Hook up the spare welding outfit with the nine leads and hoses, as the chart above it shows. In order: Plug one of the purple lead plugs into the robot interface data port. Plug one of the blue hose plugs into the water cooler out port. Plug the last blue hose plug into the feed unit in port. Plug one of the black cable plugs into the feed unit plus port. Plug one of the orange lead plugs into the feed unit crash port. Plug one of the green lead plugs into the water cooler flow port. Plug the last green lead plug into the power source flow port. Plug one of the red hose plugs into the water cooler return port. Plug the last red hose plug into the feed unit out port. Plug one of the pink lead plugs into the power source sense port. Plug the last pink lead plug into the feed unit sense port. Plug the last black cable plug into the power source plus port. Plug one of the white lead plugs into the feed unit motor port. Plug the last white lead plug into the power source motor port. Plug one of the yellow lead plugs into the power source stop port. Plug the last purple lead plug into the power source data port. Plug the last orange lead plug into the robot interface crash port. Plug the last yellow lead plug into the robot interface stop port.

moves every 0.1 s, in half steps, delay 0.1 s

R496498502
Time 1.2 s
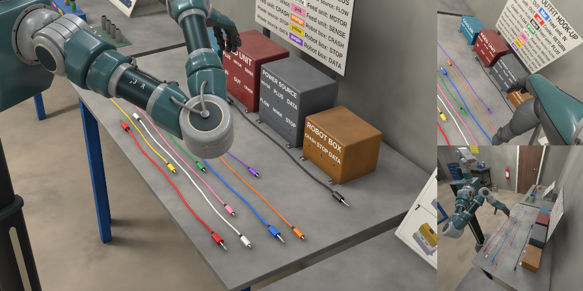C534 R496652564500600500560500580096t515488623i521606624m504606625r487607622l472604602e495646474

R496494502
R497482500e497492500
R497472500e497484500
R496474502e496484502
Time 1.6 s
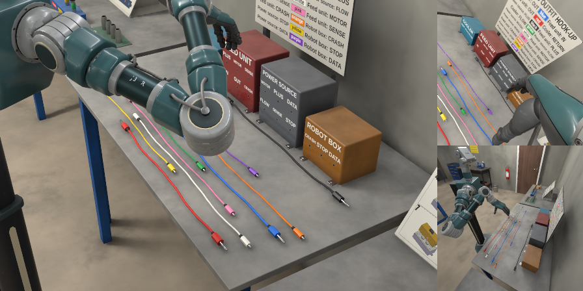C534 R496649564500600500560500580096t515488623i521606624m504606625r487607622l472604602e495642474

R496486502
R496496502
hold
hold
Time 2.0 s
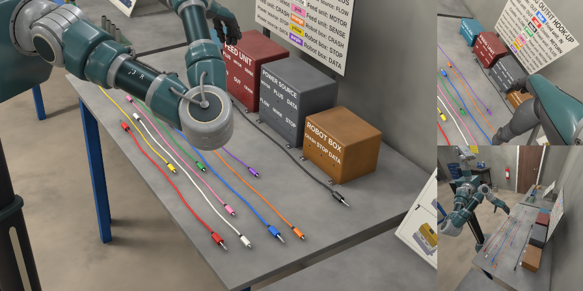C534 R496648564500600500560500580096t515488623i521606624m504606625r487607622l472604602e495641474

hold
B502503496
B507511486
B515522471
B523533456
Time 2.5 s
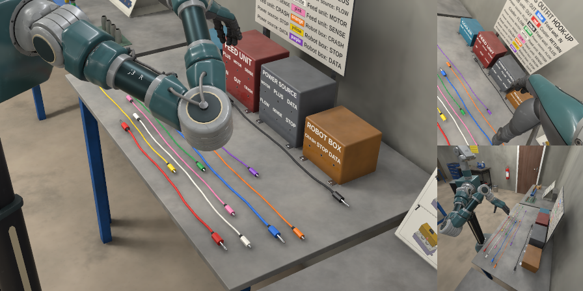C534 R496648564500600500561500579096t515488623i521606624m504606625r487607622l472604602e493640474

B529542445
R497498508 B534548437
B536551432
B537551431
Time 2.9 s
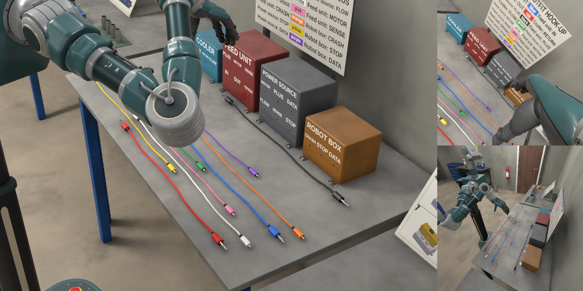C534 R493648566501600500574499567096t515488623i521606624m504606625r487607622l472604602e472640479

B535548435
B530542443
B524534454
B517524467
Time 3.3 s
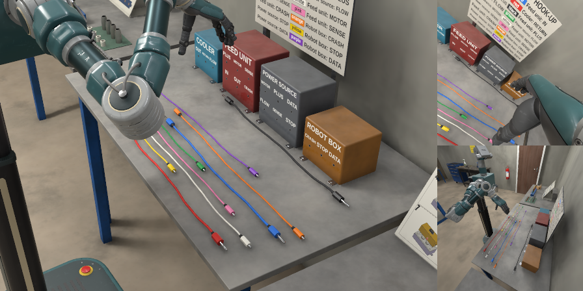C534 R492648569500600500584500554096t515488623i521606624m504606625r487607622l472604602e459641484

B509513482
hold
hold
hold
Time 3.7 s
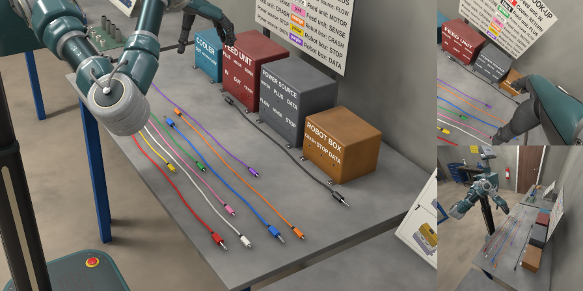C534 R492648569500600500587500548096t515488623i521606624m504606625r487607622l472604602e453642487

hold
hold
hold
hold
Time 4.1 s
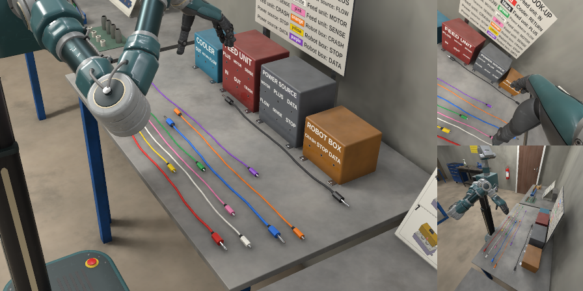C534 R491648569500600500587500549096t515488623i521606624m504606625r487607622l472604602e453641487

hold
hold
R494500505502500501500
R490504512505500506500
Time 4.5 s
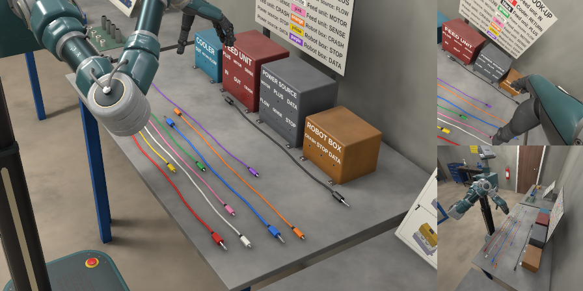C534 R491648569500600500587500549096t515488623i521606624m504606625r487607622l472604602e453641487

R485510521509498511500e497510501
R478514529514498517500e496514501
R470520537520498523500e492520504
R462522547527498529500e491526503
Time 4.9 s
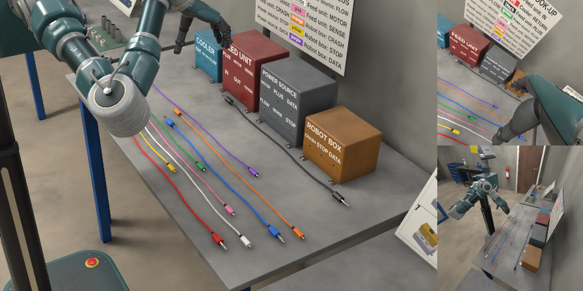C534 R488650574491599508587504550096t515488623i521606624m504606625r487607622l472604602e453643487

R456520553530500537500e491530503
R448516559536502545500e488534505
R442510566542506555500e486536506
R436502570545508564500e484540505
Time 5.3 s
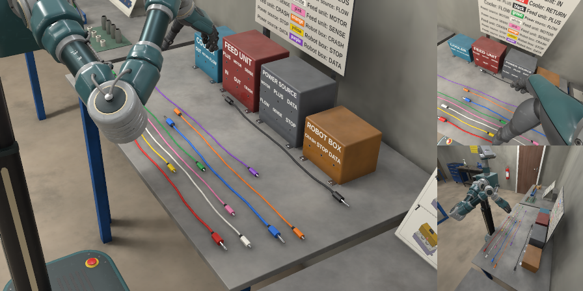C534 R479654584467590528584514552096t515488623i521606624m504606625r487607622l472604602e452646488

R438488573548514574500e481542509
R446474573551520585500e478548510
R460460569551524598500e477550514
R479450567550528608500e476554516
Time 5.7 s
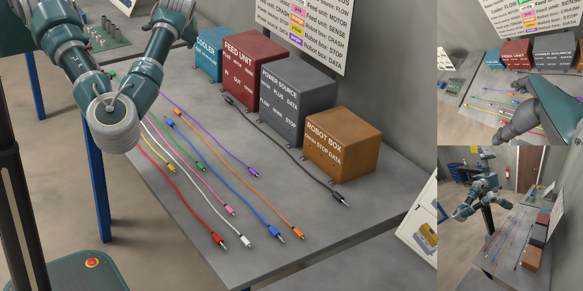C534 R466651600434547558575539554096t515488623i521606624m504606625r487607622l472604602e449654490

R503444564547530617500e478556523
R530446559545530625500e482560530
R551456558541528630500e488560540
R564472557538522633500e493560548
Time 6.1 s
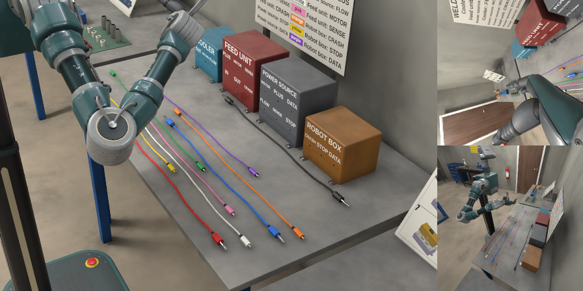C534 R468635616449456574533570563096t515488623i521606624m504606625r487607622l472604602e445669497

R570490559534514634500e499558556
R570510566531506637500e505554564
R560530577528500639500e509550572
R546550588524496637500e512544577
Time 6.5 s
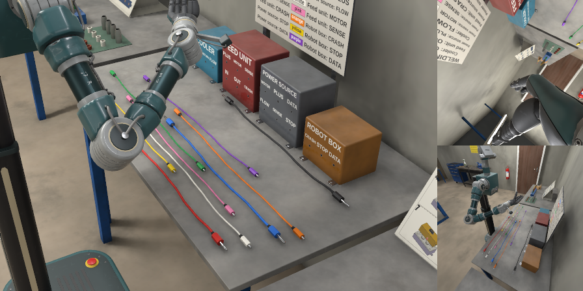C534 R486632628522422559472553580096t515488623i521606624m504606625r487607622l472604602e447680511

R528568599521490636500
R504582608519486636500
R480592613513486634500e518524585
R457596612508486628500e521514582
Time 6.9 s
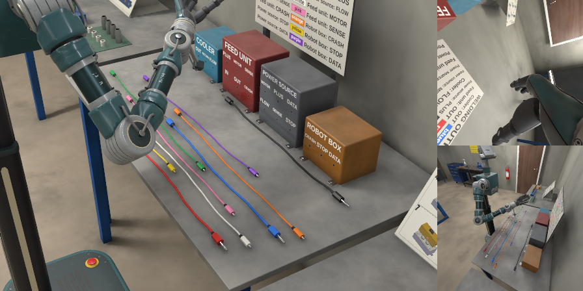C534 R494646646574458553441500581096t515488623i521606624m504606625r487607622l472604602e449686525

R440596605504488621500e522508578
R427592593502492616500e521504575
R419584579498496608500e520498571
R417578566496500599500e517494566
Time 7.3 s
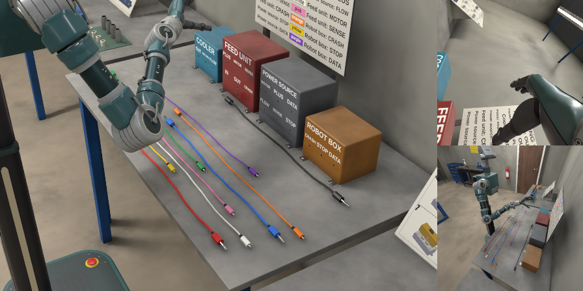C534 R484669669576527560460447575096t515488623i521606624m504606625r487607622l472604602e453690542

R416572554494506592500e515492561
R420564542492510587500e514490557
R423558533490514579500e513490554
R427552526488518572500e510488549
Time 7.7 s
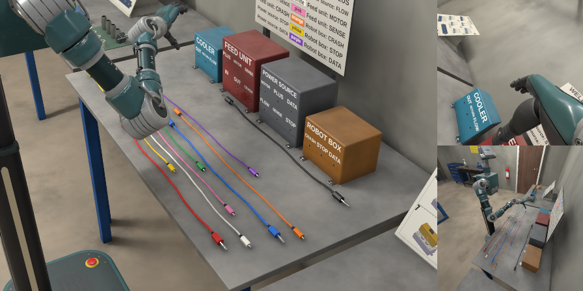C534 R464689682537575555511438577096t515488623i521606624m504606625r487607622l472604602e456688558

R432546517486522565500e509488547
R438542510486524558500e508488542
R444538506487524550500e507488540
R449534503488526545500e505488537
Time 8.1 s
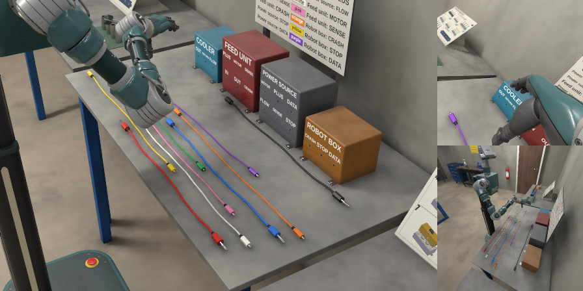C534 R451698685509589545545456577096t515488623i521606624m504606625r487607622l472604602e457687565

R454530500488526538500e506488535
R461528498487524534500e504488533
R466524496487522527500e504490528
R471520493489522522500e502490526
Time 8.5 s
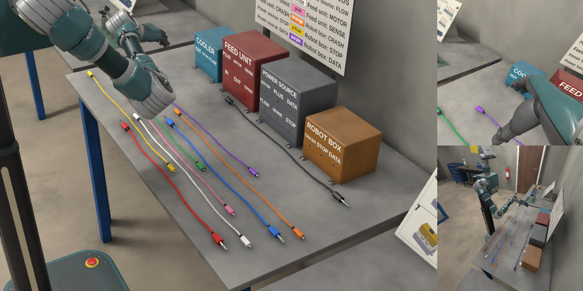C534 R441705685489592538569479569096t515488623i521606624m504606625r487607622l472604602e458684572

R475516494490520518500e502490521
R479514493491518514500e500492519
R485512495492514512500e502494515
R489510496495510509500e503494511
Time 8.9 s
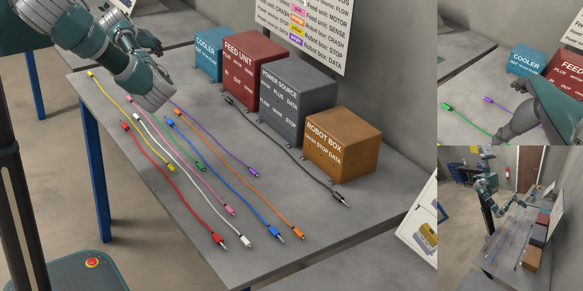C534 R435709683481592534581495559096t515488623i521606624m504606625r487607622l472604602e458683577

R490506497496508505500e501496509
Re501498504
R496500499
hold
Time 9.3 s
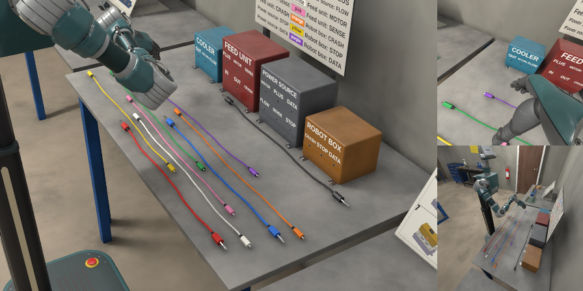C534 R434711683479592533584500554096t515488623i521606624m504606625r487607622l472604602e458682579

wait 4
R496500499
hold
hold
hold
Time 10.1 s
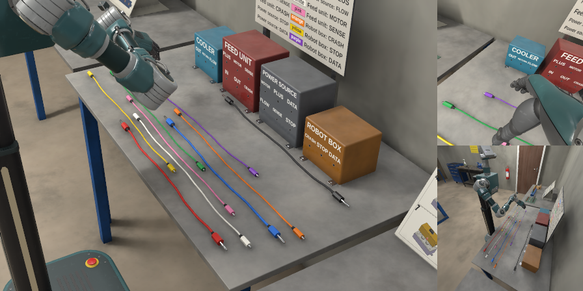C534 R433711682479592533584500554096t515488623i521606624m504606625r487607622l472604602e458682579

Rm500499500
Ri498500500m500488501r500494501l500499501
Ri496500500m500457488r500467498l502482507
Ri495500500m501442464r502438474l505451500
Rm502455454r502444453l507437474
Ri498500500m502479465r503468451l505455454
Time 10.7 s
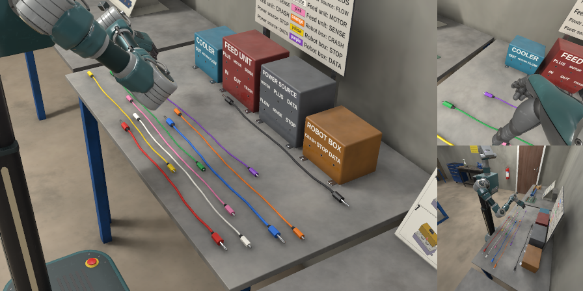C534 R433711682479592533584500554077t515488623i517605624m505554603r487557610l474570608e458682579

Rr502492471l503483458
Rm501498493r500499491
Rm500500495r500500498l501500496
R499508510t500505501i500495501r500501496l501501498
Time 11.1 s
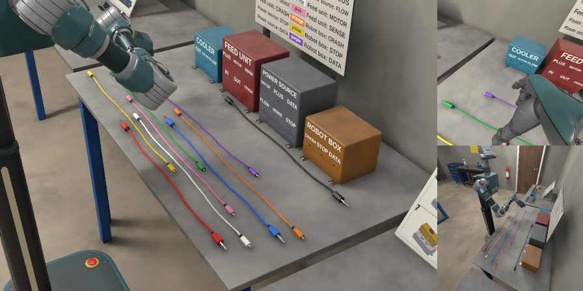C534 R433711682479592533584500554072t515488623i516605624m506543578r490539570l478538562e458682579

R501524530499502502500t500510501i500490501
R506546556501500503500t500512501i500489501l500501498
R509568580503500503500t500511500i499487496e472498550
R511580591t500511494i500487488e477482566
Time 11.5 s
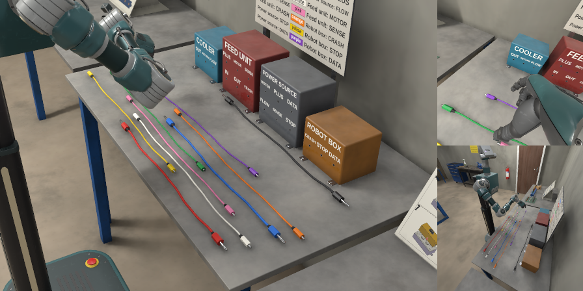C534 R434716689478592533584501554058t515497624i516596625m506544574r490540567l479539560e456683582

R514580590504502501500t500512487i501486483e473478573
R512570571t500512483i501489486e465488558
R505558537t501509487i501490493e467500532
R501540511t501511493i501490498
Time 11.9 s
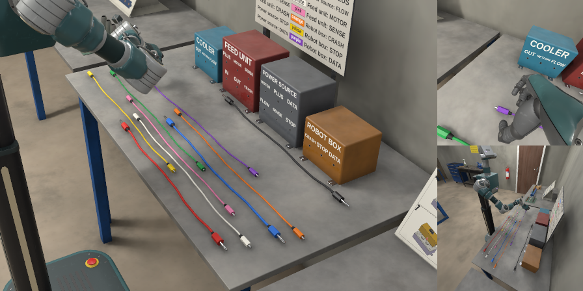C534 R438734708477591534585502553031t516514611i516576608m506544574r490540566l479539560e448680598

Rt501510498i500495500
R498504499502500501500t500505499i500495500
Rt500501500
Ri500498500
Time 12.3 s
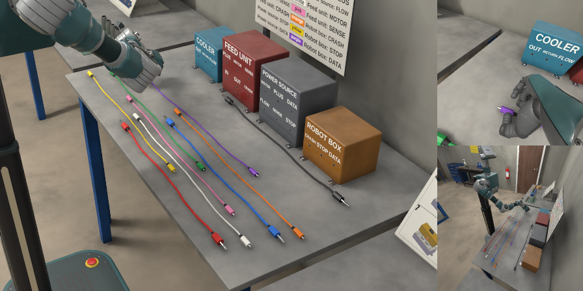C534 R438738708477591535585501553018t517524606i517569607m506544574r490540566l479539560e447680598

Rt500501500
Rt500503500
R497504497t501505499i501495499m500500499r500500499l500500499
R495518494503498499500t501503500i500499500m500499500l500499500
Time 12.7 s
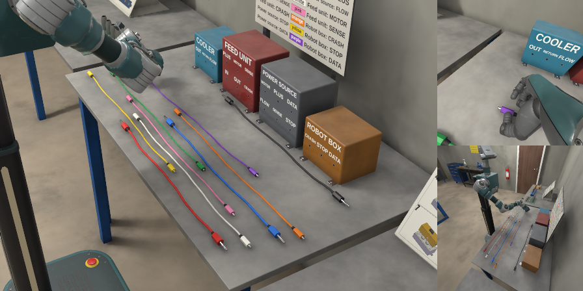C534 R438738708476591535585501553016t517525606i517567607m506544574r490540566l479539560e447680598

R496528492504498499500t501505498i501495498m500500499r500500499l500500499
R497530495t500500501i499502501m500500501r500500501l500500501
R497526497r500500501
R498520499t500498501
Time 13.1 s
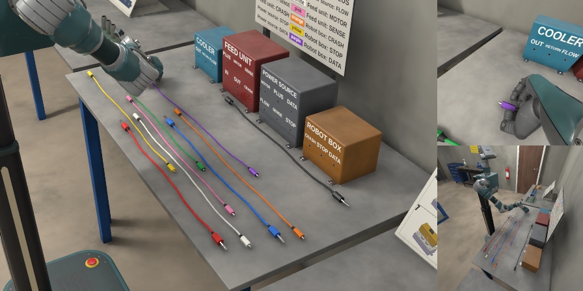C534 R437744708476590536584500554012t517528606i517566608m506543574r490540566l478539560e444683597

R498512499i500501500
R498506499
hold
hold
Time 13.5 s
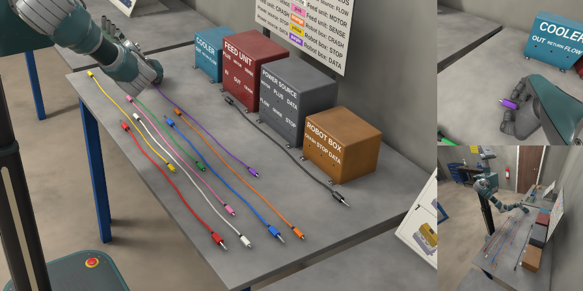C534 R437746708476590537584500554013t517527606i517567608m506544574r490540567l478539560e443683597

hold
Rt500502500i500498500
Rt500505500i500495500
hold
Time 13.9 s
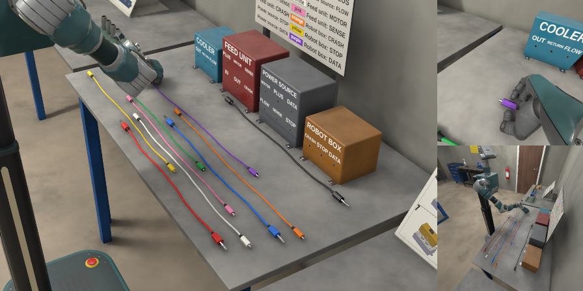C534 R437746708476590536584500554012t518528606i517566608m506544574r490540567l478539560e443683597

R498500499i501495500
Ri501495500
Rt500501500i501495500
Rt500502500i500495500
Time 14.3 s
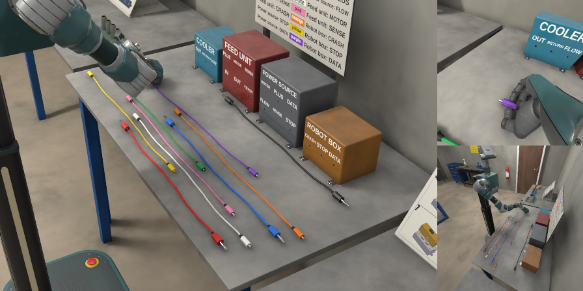C534 R437746708476590536584500554005t518532606i518560608m506543574r490540567l478539560e443683597

Ri499500500
Rt501507496i501493496m500500499r500500498l501500499
Rt502516491i503485490m500500497r500500497l501500497
Rt503522485i505478484
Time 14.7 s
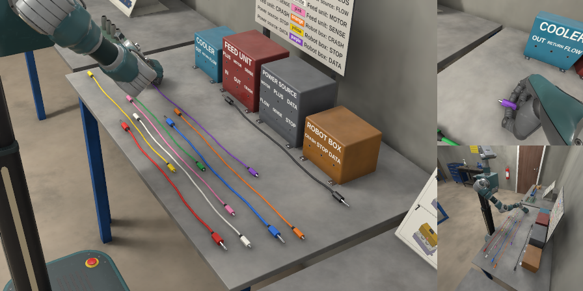C534 R437746708476590536584500554002t518534606i518558607m506544574r490540566l479539559e443683597

Rt502520488i504481487m500500497r500500497l501500497
Rt502517491i503483490m500500497r500500497l501500497
Rt501513494i502487493m500500497r500500497
Rt501509496i502489495m500500497r500500497l500500498
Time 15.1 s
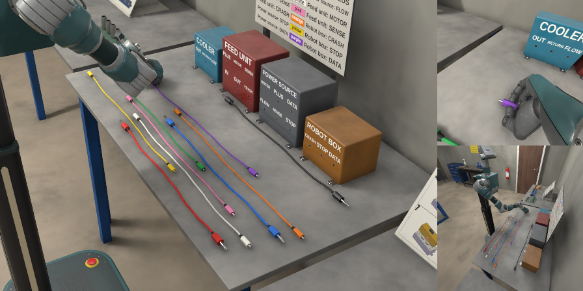C534 R437746708476590536584500554000t518535606i519557607m506544570r490540562l479539555e443683597

Rm500500497r500500497l500500498
Rt501510495i501489494m500500497l500500498
Rm500500497r500501497l500501498
hold
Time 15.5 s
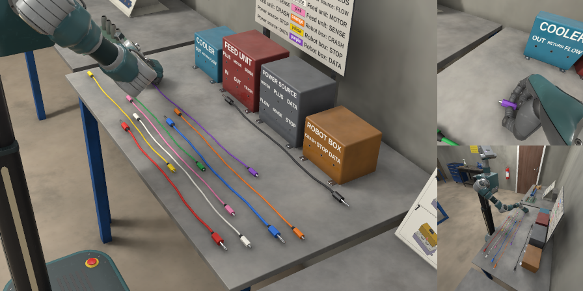C534 R437746708476590536584500554001t518534606i518557608m506544566r491540559l479539553e443683597

R499496497m500501498l500501499
R499484497
R502468494m500501498r499501499l500501499e521492494
R515452473500504500500e537494474
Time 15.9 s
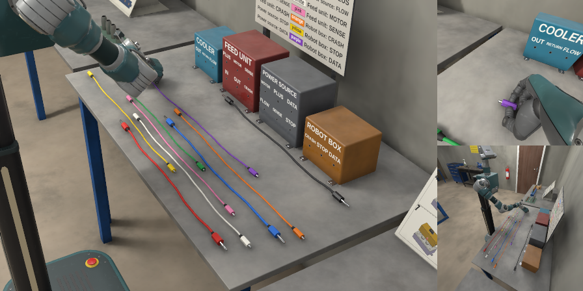C534 R437743707476590537584500554001t518535606i518557608m506545563r490541557l479541552e445682596

R530446444499512502500e550500448
R543448417499518504500t501511494i502488493r500502499e552504426
R551454403499522504500t502514492i503486491e549504415
R555462396499524504500t502516490i503484489e545504409
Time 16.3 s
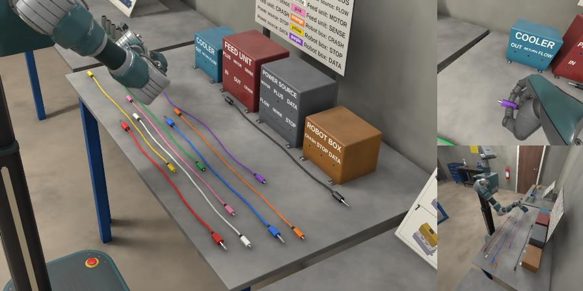C534 R446732692479590539590502544001t517535606i521557608m506545563r490543556l478541551e456683581

R557470392497524503500t503519489i501482488e537502407
R559478391496526505500t503521487i503480486e532500405
R560484393498528506500t504523485i505479484e525496405
R560490393498528506500e519494405
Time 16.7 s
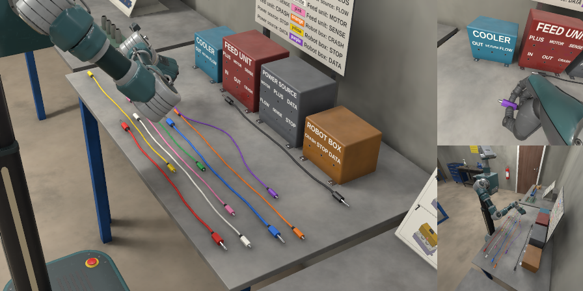C534 R457727671483590541596505528001t517535606i519557607m506545563r490543556l478541551e461683566

R561494391499530504500e513490405
R561498391499530504500e508486406
R560500393498530506500e506480408
R558500393498532506500e503476411
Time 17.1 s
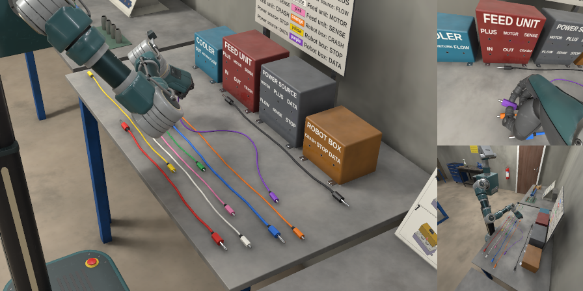C534 R470726648489589544599509507001t518535606i519557607m506545563r490543556l478541551e464681545

R560500393499532504500t503518489i504482488l500501499e500472412
R560500393499532504500t502514492i503485491m500501499r500501499e498468413
R560498393500532506500t502512494i503487493e494464417
R560498393501532504500t501510495i502490494e494458419
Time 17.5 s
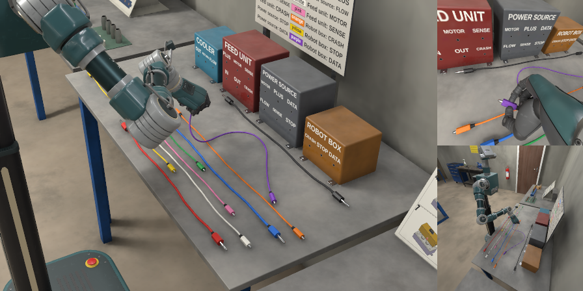C534 R485726622497589546597514481002t518535606i518557608m506546562r490544555l478542550e463673522

R560500393501532504500e492454424
R560498395501532504500m500499501l500500501e491450428
R560498393501532504500r500500501e489448434
R560498393501532504500e490446438
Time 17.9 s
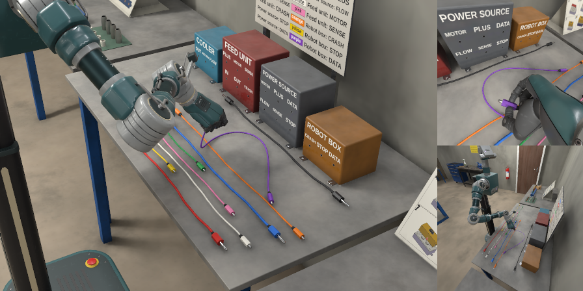C534 R497726602503588547591517461002t518534606i518557608m506545562r490544555l478542550e461666510

R560498393501532504500e491444443
R560498395501530503500e489444448
R562498396501530503500e488448457
R570500402503530503500e493454469
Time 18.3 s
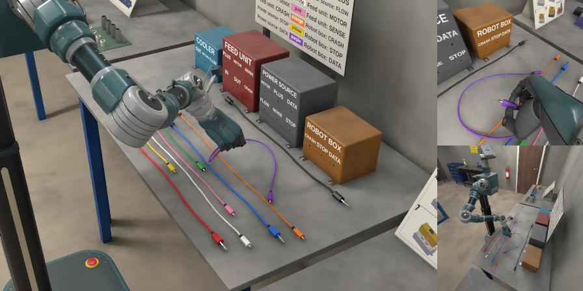C534 R512726576512588546577521440001t518534606i518557608m506545563r490544556l478542551e458652496

R580502410503528503500
R591504423501528503500
R599506438501526503500
R607510458503526503500t502513493i503487492
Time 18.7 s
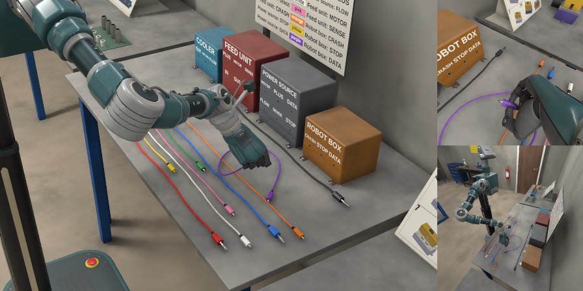C534 R529727560518587545564524427001t518534606i518557608m506545563r490544556l478542551e458648494

R612514470501524503500t502515492i503485491
R610522484502522501500t503517490i504483489
R597528492502518501500t503520488i504481487
R566530504500512500500t503522486i505480485
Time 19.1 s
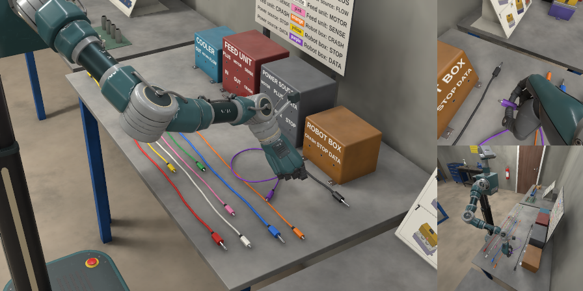C534 R553731554524586544551527418001t518535606i519557607m506545563r490544556l478542551e464655504

R536528513t503523485i505479484
R512516510
hold
R496498501t502518489i504482488r499500499
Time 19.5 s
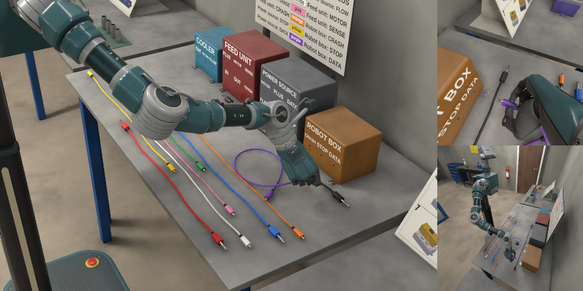C534 R561736555525587543548527417001t518535606i519557607m506545563r490544556l478542551e468661514

Rt502514492i503486491m500501498r499500498l500500499
Rt501510495i502490494
Rm500500499
Rt501510495m500500501r500500501
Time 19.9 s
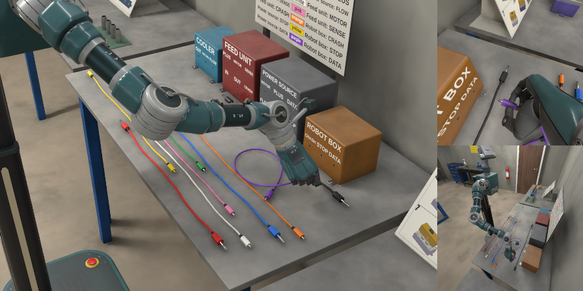C534 R561736555526587543548527417002t518535606i518557608m506546561r489544554l477542550e468661514

R499496502
hold
hold
R496498501
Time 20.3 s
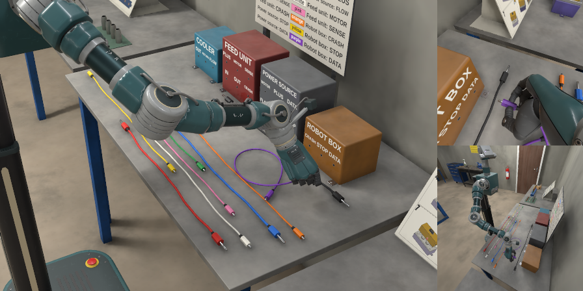C534 R561736555526587543548527417002t518534606i518557608m506546562r490544555l477542550e468661514

hold
hold
R501498503
R519498512499500504500e520498531
